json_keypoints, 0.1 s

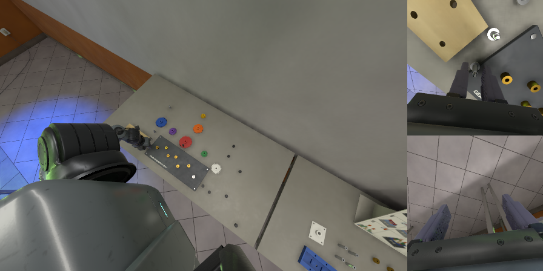R 20 -440 95, 0 0 -100, 0 100 0, 94. L 37 482 36, 0 1 -100, 87 -49 0, 26. Base. Head 54 69. Camera 193 45 928, 21 29 -93, 81 -59 0
{"right": {"points": [20.0, -440.4, 215.3, 20.0, -497.4, 95.3, 20.0, -383.4, 95.2]}, "left": {"points": [36.3, 481.5, 155.8, 56.6, 471.0, 35.8, 16.9, 493.5, 35.8]}, "base": [0.0, 0.0, 0.000], "head": [0.944, 1.201]}

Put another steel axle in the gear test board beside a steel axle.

{"right": {"points": [20.2, -440.3, 215.1, 20.2, -497.3, 95.1, 20.2, -383.3, 95.1]}, "left": {"points": [36.2, 481.5, 155.9, 45.3, 477.4, 35.9, 27.9, 487.3, 35.9]}, "base": [-0.2, -0.1, 0.000], "head": [0.941, 1.201]}
